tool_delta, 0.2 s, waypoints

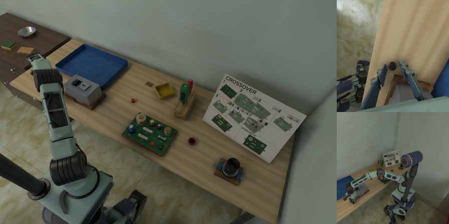R -679 983 870, 2 100 1, -5 -1 100, 43. Base. Camera 1010, 1 80 60, 100 -1 0

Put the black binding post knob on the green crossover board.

R500499500500500500464
